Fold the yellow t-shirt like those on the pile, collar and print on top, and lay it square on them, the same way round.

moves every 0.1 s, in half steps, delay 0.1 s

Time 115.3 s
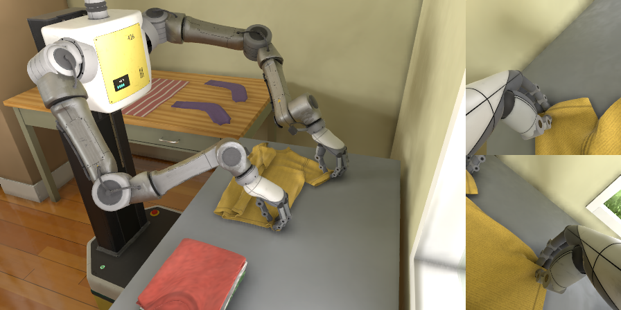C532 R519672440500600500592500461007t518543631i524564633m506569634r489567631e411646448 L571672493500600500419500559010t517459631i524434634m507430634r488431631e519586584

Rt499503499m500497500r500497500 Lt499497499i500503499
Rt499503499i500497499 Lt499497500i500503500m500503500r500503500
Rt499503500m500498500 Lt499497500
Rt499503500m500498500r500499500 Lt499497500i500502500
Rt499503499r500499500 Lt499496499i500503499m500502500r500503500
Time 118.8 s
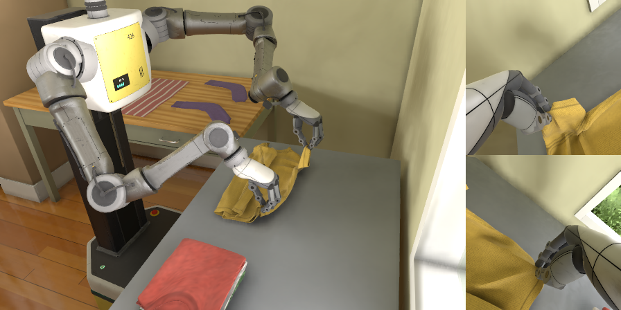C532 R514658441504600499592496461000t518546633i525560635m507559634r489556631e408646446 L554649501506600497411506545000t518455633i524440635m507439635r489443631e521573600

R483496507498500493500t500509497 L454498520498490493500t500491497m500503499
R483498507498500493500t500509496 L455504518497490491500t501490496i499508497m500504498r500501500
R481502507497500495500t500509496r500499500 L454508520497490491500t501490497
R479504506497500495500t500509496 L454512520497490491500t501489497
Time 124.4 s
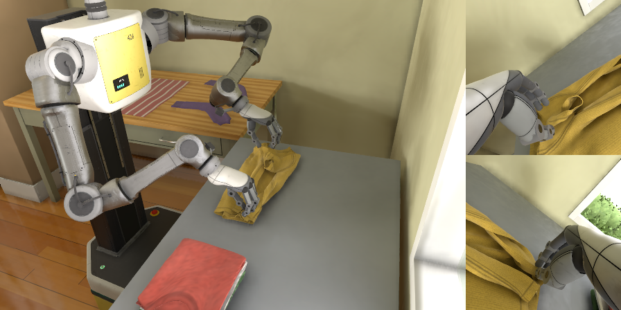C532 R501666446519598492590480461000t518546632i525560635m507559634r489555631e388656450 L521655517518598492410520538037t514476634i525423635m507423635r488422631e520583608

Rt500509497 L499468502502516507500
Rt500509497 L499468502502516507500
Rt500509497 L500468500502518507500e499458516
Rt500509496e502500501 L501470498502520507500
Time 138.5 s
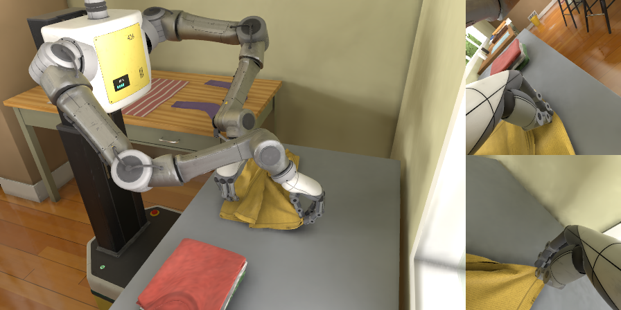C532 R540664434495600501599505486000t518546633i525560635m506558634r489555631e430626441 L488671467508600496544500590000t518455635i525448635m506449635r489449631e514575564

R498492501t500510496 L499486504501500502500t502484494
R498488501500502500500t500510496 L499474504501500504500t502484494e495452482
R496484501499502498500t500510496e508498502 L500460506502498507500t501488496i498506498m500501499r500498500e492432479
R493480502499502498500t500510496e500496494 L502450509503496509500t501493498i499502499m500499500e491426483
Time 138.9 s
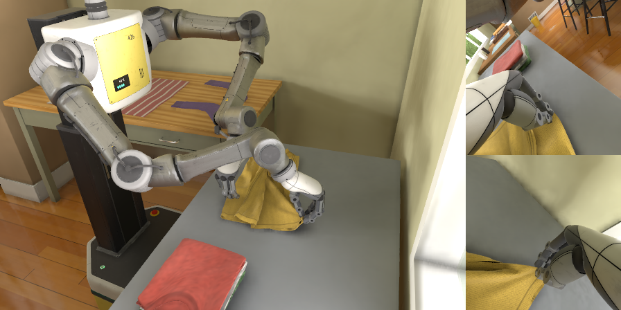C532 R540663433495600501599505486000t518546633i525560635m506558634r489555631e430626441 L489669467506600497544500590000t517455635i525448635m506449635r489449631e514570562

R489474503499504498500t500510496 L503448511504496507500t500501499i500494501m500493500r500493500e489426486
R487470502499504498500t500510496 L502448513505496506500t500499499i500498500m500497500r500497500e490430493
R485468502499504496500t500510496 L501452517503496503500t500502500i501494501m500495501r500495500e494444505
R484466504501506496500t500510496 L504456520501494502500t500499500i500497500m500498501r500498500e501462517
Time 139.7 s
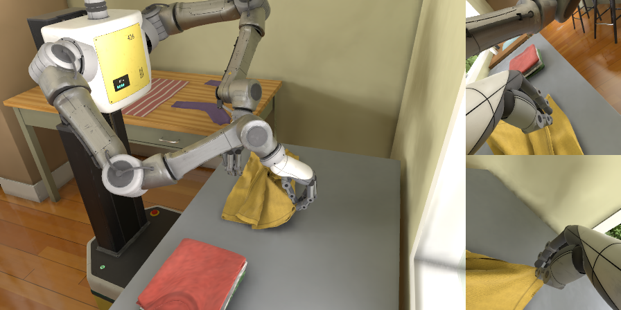C532 R534651434500600500598500479000t518546633i525560635m506558634r489555631e426627438 L493649474500600500534500594000t517458635i525443636m506441635r489440631e514550568

R469470507499508498500t500510496 L523466536500486500500t499504500i500495500m500496500r500497500
R467472511499508498500t500510496 L524468539500486500500t500501500i500499500m500500499r501500500
R467474511499508498500t500510496 L526470539500484500500t499504500i500496499m500497499r500496500
R465478512499508498500t500510496 L528470538500484500500t500501500i500499500m500499500r500499500
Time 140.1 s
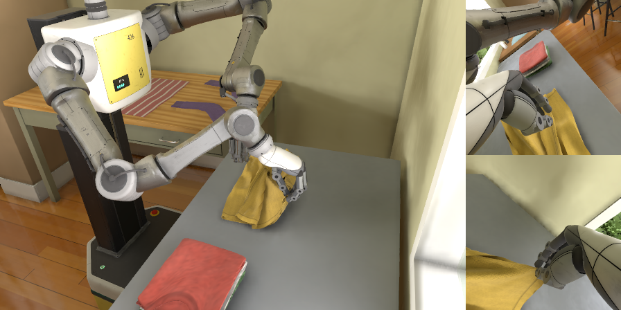C532 R528645436503600499596497473000t518546633i525560635m506558634r489555631e422629436 L499642480501600500525500597005t517460634i525439636m506439635r489438631e517548579

R465484512499506498500t500510496 L529472536500486500500t499504500i500495500m500495501r500496500
R465490512499506496500t500510496 L526472533500486500500t500501500i500498500m500498500r500499500
R464500510499506496500t500510496 L524474530500486500500t499504500i500496500m500495500r500495500
R463506512499506496500t500510496 L522476530500488500500t500501500i500499500m500499500r500499500
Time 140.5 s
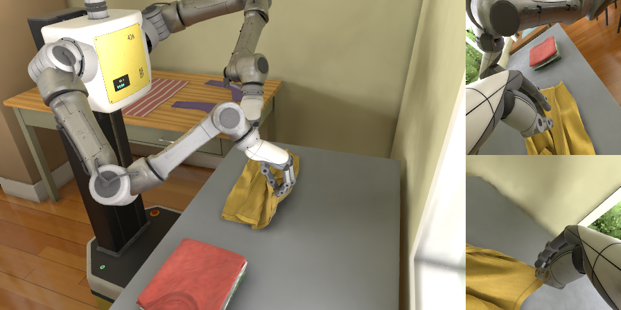C532 R522642438506600498595493469000t518546633i525560635m506558634r489555631e417633436 L505637487500600500514500599011t516463634i525436635m506435635r489435631e518546589

R461512513497506495500t500510496 L522478525502490501500t499504500i500496500m500496500r500496500
R461516513497506495500t500510496 L522478523502490501500t500501500i500499500m500499500r500499500
R463520512498504493500t500510496 L523478522500490500500t499504500i500496500m500496500r500496500e495480517
R465522510498504493500t500510496 L522478523500488500500t500501500i500499500m500499500r500499500e495482517
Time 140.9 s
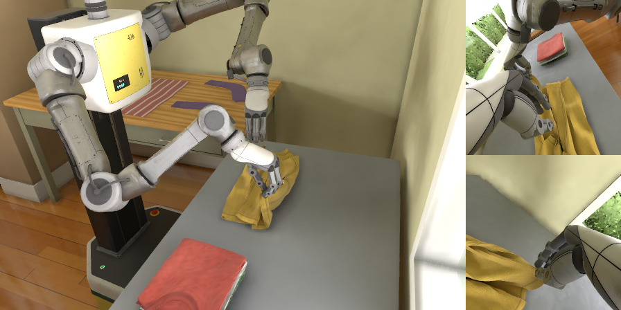C532 R514645440510599496593489465000t518546633i525560635m506558634r489555631e410639437 L510632492500600500507500600017t516466634i525433635m506432635r489432631e518542596

R470524510t500510496 L521480521500490500500t499504500i500496500m500496500r500496500
R474524509499504498500t500510496 L521480521500490500500t500501500i500499500m500499500r500499500
R477526508499502498500t500510496 L523482520500490500500t499504500i500496500m500496500r500496500
R479528506499502498500t500510496 L524482518500490500500t500501500i500499500m500499500r500499500
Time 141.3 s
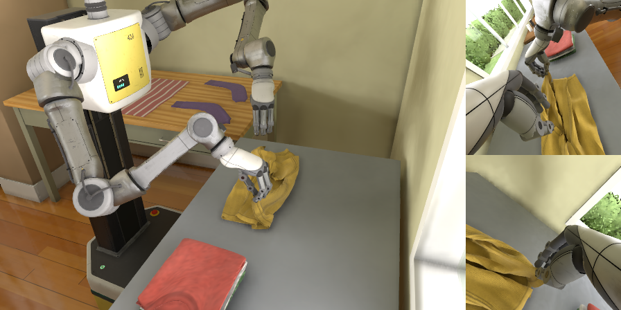C532 R509651442513599495592486462000t518546633i525560635m506558634r489555631e402644439 L515628496500600500499500600023t515469634i525429635m506429635r489429631e517539601

R482530505499502498500t500510496 L522482517500490500500t499504500i500496500m500497500r500496500
R484532506t500510496 L523484515501490498500t500501500i500499500m500499500r500499500
R486532506499500498500t500510496 L523484515501492498500t500503500i500498500m500498500r500498500
R486530504t500510496 L523486515500492500500
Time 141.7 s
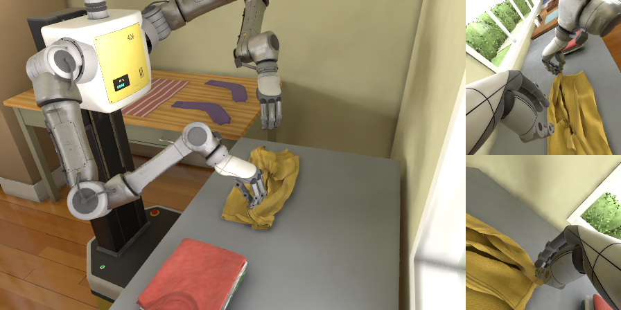C532 R505657443515599494591484462000t518546633i525560635m506558634r489555631e396648441 L521625499500600500492500600029t515472634i525426635m506426635r489426631e516537605

R491526503t500510496 L523488513500492500500
R493522502501502498500t500510496 L521490513500492500500
R495516503t500510496 L518492510500494500500
R496510501t500510496 L512494508500496500500
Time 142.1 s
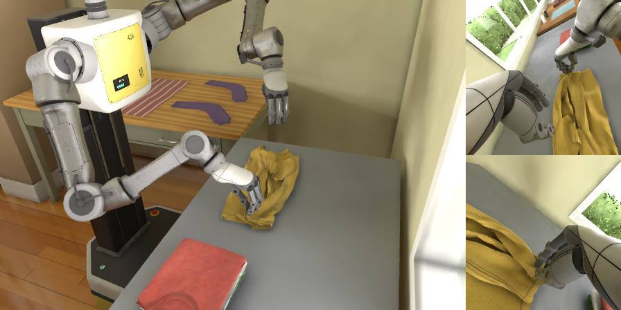C532 R504663444516599494591483461000t518546633i525560635m506558634r489555631e392651443 L525623502500600500486500599032t515474634i525426635m507425635r489425631e515536607

R498506501t500510496 L507496504
Rt500510496 L501496502501498498500
Rt500510496
Rt500510496
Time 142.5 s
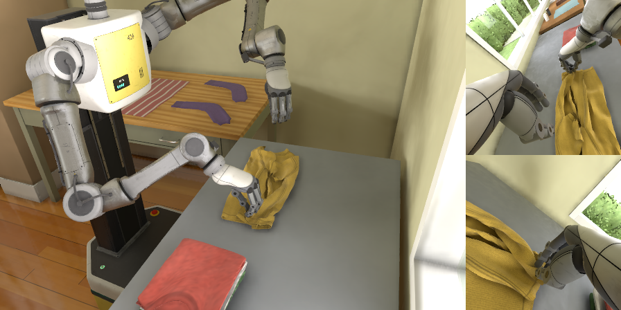C532 R503664444516598494591483461000t518546633i525560635m506558634r489555631e391651444 L527622502500600500485500599032t515474634i525426635m507425635r489425631e515535608

Rt500510496
Rt500510496
Rt500510496
Rt500510496
Rt500510496 L498498499
R498500499t500510496 L499498498
Rt500510496
Rt500510496
Rt500510496
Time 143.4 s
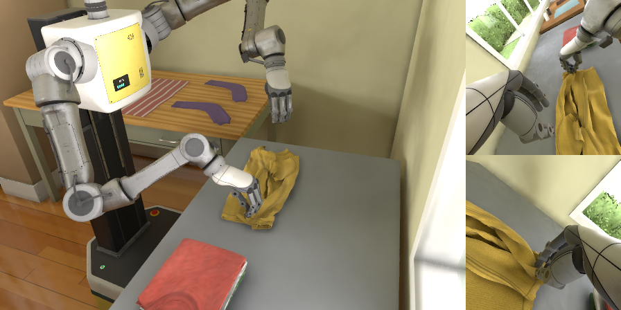C532 R503664444516599494591483461000t518546633i525560635m506558634r489555631e391651444 L527622502500600500485500599032t515474634i525426635m507425635r489425631e515535608

Rt500510496
Rt500508497
R498498501t500503499i499496499m501501500r500503500
R496500501t499495501i499501500m501505501r500507500
Rt498490501i499505500m501507501r500508500
R495500503t498492502i500504500m500505501r500506500
Rt499492501i500506500m500505500r500507500
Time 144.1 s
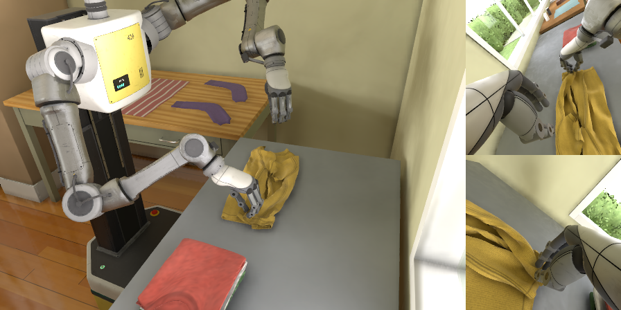C532 R503665444516599494591483461003t517542633i525561635m507562635r489561631e390652444 L527622502500600500485500599032t515474634i525426635m507425635r489425631e515535608

R497500503t499497500i500503500m500502500r500504500
R498500501t499495500i500505500m500505500r500506500
R496500501t500499500i500502500m500502500r500502500
R496500501t499496500i500504500m500504500r500504500
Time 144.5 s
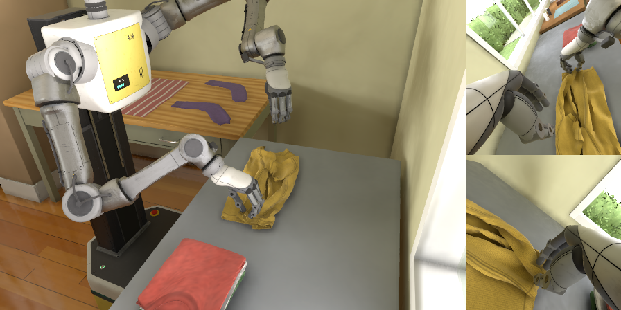C532 R503665444516599494591483461016t516534634i525567635m507567635r489567631e390652444 L527622502500600500485500599032t515474634i525426635m507425635r489425631e515535608

R498498501t499494500i500506500m500506500r500506500
R498492501t499493500i500506500m500506500r500506500
R499482502501500502500
R500468500502500507500
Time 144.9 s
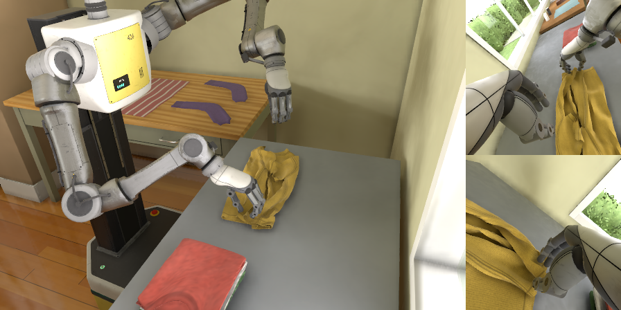C532 R502664444516599494591483461030t515527634i525574635m507574635r489574631e390652444 L527622502500600500485500599032t515474634i525426635m507425635r489425631e515535608

R502460499502502507500
R504460499502502507500e534478483
R509466498504502507500
R514472496503502509500
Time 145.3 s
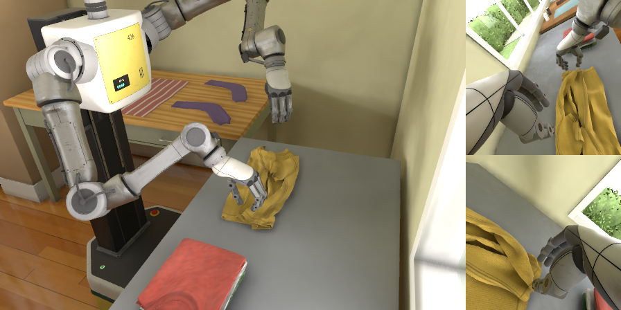C532 R503657444511599495591488460032t515526634i525574635m507575635r489575631e395649442 L527622502500600500485500599032t515474634i525426635m507425635r489425631e515535608

R521476492503504509500
R530476490503504509500
R536480490504502507500
R541484489504502507500
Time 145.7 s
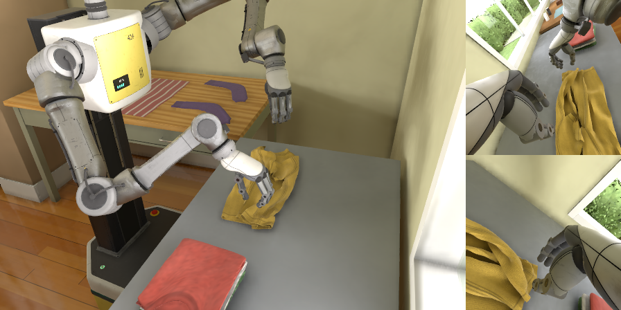C532 R508653442504600498590496458032t515526634i525574635m507575635r489575631e404644440 L527622502500600500485500599032t515474634i525426635m507425635r489425631e515535608

R536490490502502507500
R525494493
R512496495500502500500
R504496499
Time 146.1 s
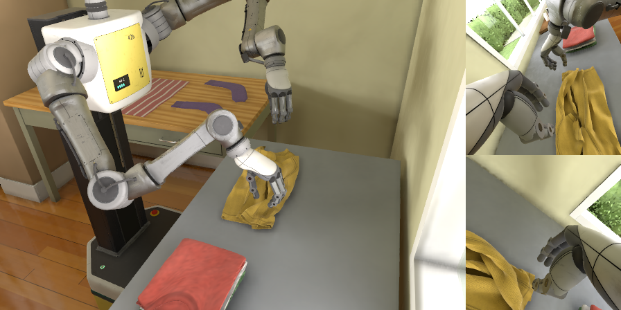C532 R514651440500600500590500457032t515526634i525574635m507575635r489575631e412639440 L527622502500600500485500599032t515474634i525426635m507425635r489425631e515535608

hold
R498500501500500500500
L498500501
Rt500501500
R496502499
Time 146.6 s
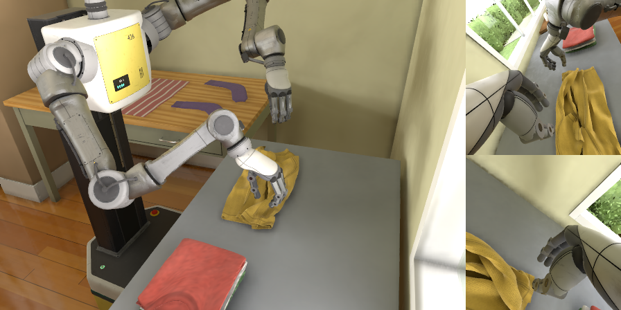C532 R515651440500600500590500456032t515526634i525574635m507575635r489575631e413639440 L527622502500600500485500599032t515474634i525426635m507425635r489425631e515535608

R492510500t500502500i500501500r500498500
R488520498t501506499i500498500m500499500
R486526498t500501500i500500501r500499500
R486532498t500501500i500501500m499500500r500499500
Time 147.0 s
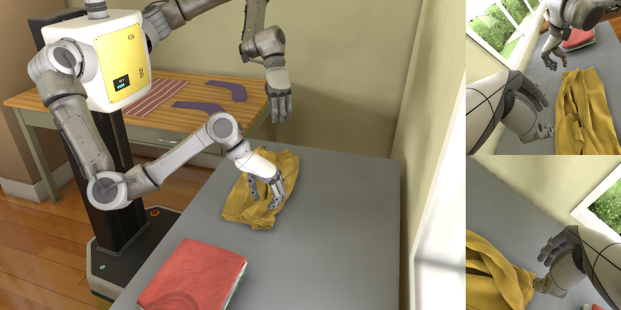C532 R514654440500600500590500456030t515529634i525574635m507574635r489574631e411640440 L527622502500600500485500599032t515474634i525426635m507425635r489425631e515535608

R488534498t500504499i500498499m500498500
R494534500t500500501i500498500m500499500
R496536501t500502500i500498500
R498534501t500506499i500496500m500499500
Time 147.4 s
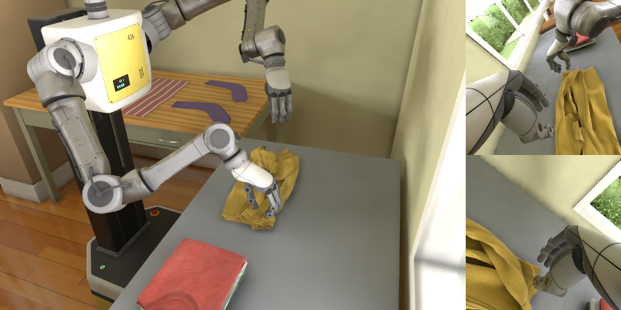C532 R512661439500600500590500456025t516532634i525573635m507573635r489573631e407643441 L527622502500600500485500599032t515474634i525426635m507425635r489425631e515535608

R498534501t500499500i500499500
R498534501
R498528499
R500518500
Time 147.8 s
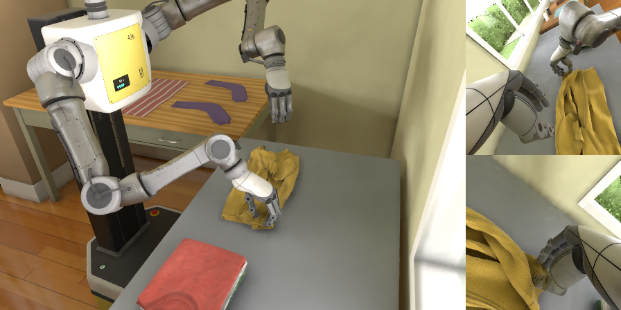C532 R512668439500600500590500456023t515532634i525571635m507572635r489573631e405646443 L527622502500600500485500599032t515474634i525426635m507425635r489425631e515535608

R500508500t500499500
R498502501t500499500
hold
Rt500499500
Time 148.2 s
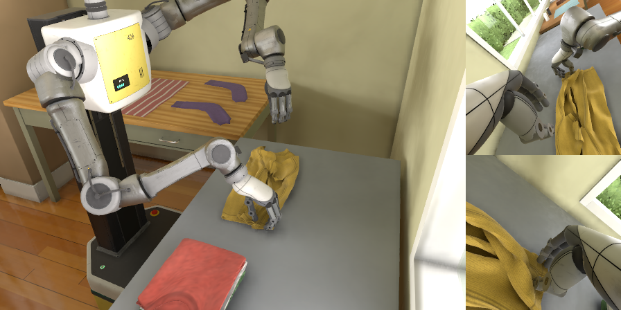C532 R512671439500600500590500456025t515530634i525571635m507572635r489573631e405646444 L527622502500600500485500599032t515474634i525426635m507425635r489425631e515535608

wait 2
R498504501i500501500
Rr500497500
Rt500505499i500497499m500499500r500494500
Rt501510498i500494499m500498500
Rt501514496i499492498m500496499
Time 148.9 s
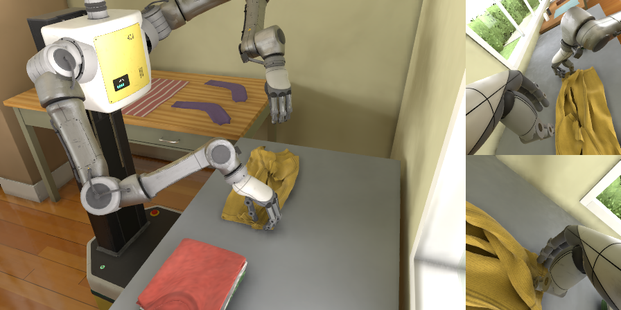C532 R512671439500600500590500456023t515531634i525570635m506571635r489569631e405647444 L527622502500600500485500599032t515474634i525426635m507425635r489425631e515535608

Rt501512497r500498500
Rt500508498i499496499m500497499r500498500
Rt499504499
Rt499504499i500498500m500498500r500498500
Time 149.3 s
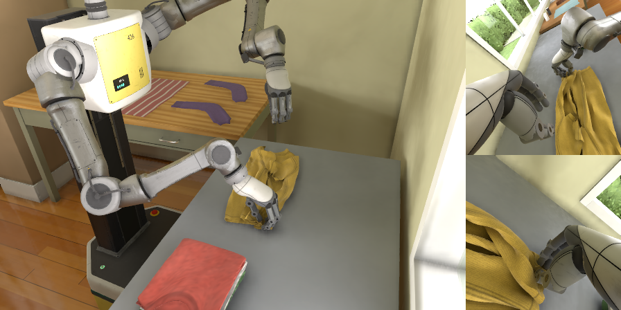C532 R512671439500600500590500456007t517542631i524564633m506568634r489566631e404647444 L527622502500600500485500599032t515474634i525426635m507425635r489425631e515535608

Rt499504499i500498500m500498500
Rt499504499i500498500m500498500r500498500
Rt499504499i500497499m500497499
Rt499504499m500497500r500498500
Rt499504499
Rt499504499i500497500
Rt499504499r500499500
Rt499504499m500498500
Rt500505499i500496499r500498500
Rt500505498m500497499
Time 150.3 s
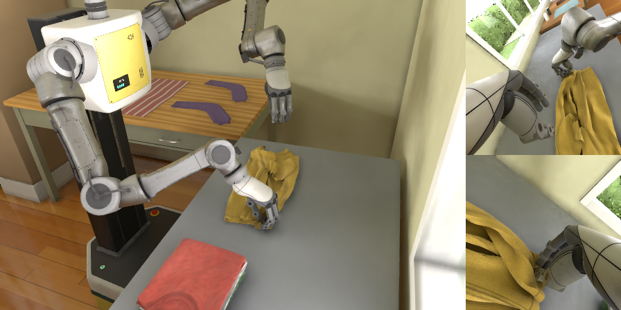C532 R512671439500600500590500456001t518545632i524561634m507564635r489561631e404647444 L527622502500600500485500599032t515474634i525426635m507425635r489425631e515535608

Rt500506498i499495498
Rt500506498m500497499r500499500
R498498499t500506498
R498494499t500506498
R501484498t500506498
R506472495t500506498i500495499
